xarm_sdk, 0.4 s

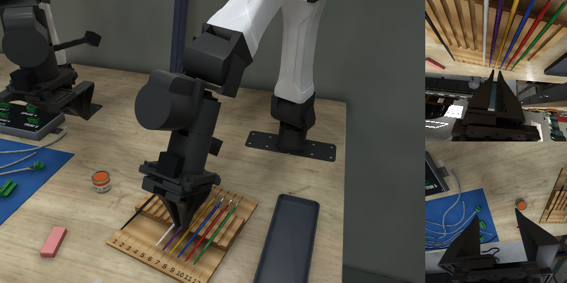R 268 -106 132, 0 0 -100, 1 100 0, 75. L 399 172 55, 49 -11 -87, 21 98 0, 10. Camera 772 332 481, -79 -24 -56, -30 95 1
right.set_servo_cartesian([267.6, -106.1, 131.6, 179.8, 0.2, 179.3])
right.set_gripper_position(850)
left.set_servo_cartesian([399.1, 171.9, 55.0, -179.8, 30.0, 168.1])
left.set_gripper_position(110)

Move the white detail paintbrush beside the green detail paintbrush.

right.set_servo_cartesian([267.6, -105.9, 131.6, 179.8, 0.2, 179.4])
left.set_servo_cartesian([394.4, 145.4, 46.8, -179.8, 30.1, 168.0])
left.set_gripper_position(114)
